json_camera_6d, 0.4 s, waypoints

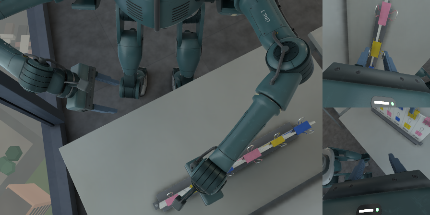R -132 -30 775, 70 19 68, -4 97 -23, 69. L 109 215 801, 4 33 94, -46 -83 31, 39. Base. Camera 1003, 1 -24 -97
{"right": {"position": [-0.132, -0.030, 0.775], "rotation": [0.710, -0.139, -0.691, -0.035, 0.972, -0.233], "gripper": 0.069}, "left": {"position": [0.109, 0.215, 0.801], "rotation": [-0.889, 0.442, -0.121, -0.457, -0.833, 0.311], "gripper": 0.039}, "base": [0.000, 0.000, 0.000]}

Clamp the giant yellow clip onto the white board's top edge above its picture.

{"right": {"position": [-0.132, -0.030, 0.775], "rotation": [0.711, -0.136, -0.689, -0.035, 0.973, -0.228], "gripper": 0.069}, "left": {"position": [0.110, 0.216, 0.804], "rotation": [-0.895, 0.431, -0.116, -0.445, -0.840, 0.309], "gripper": 0.070}, "base": [0.000, 0.000, 0.000]}
